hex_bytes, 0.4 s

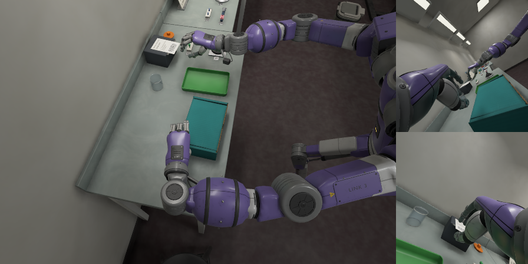R -53 654 756, -64 75 17, -71 -66 23, 26, tips 15 26 124, 21 67 125, 4 67 125, -13 68 121. L -49 625 334, -1 73 68, 1 68 -73, 31, tips 15 -30 124, 21 -91 126, 4 -61 125, -12 -66 122. Base. Camera 765, -1 87 49, 100 1 0

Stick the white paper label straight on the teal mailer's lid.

61D8F6A377697AF7FEBA88008008008008008008008008008008008007F17FE7F8800800800C488007F47FE7FF8B47FF80080080080081C800800800800
